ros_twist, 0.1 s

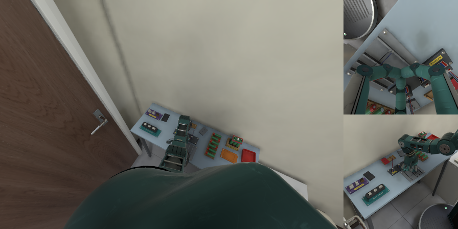R 342 -302 46, 8 -10 -99, 67 -73 13, 0, tips 0 -7 137, 7 4 138, -7 4 137. Base. Head -35 55. Camera 89 -42 913, 47 -33 -82, -57 -82 0

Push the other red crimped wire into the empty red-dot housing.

twist: {linear: {x: -0.023, y: -0.012, z: -0.009}, angular: {x: 0.03, y: -0.06, z: -0.72}}
gripper: {position: 0.000}
thumb: {thumb_x: 0.000, thumb_y: 0.000, thumb_z: 0.000}
index: {index_x: 0.000, index_y: 0.000, index_z: 0.000}
middle: {middle_x: 0.000, middle_y: 0.000, middle_z: 0.000}
cmd_vel: {linear: {x: 0.000, y: 0.000}, angular: {z: 0.00}}
head: {pan: 0.00, tilt: 0.00}
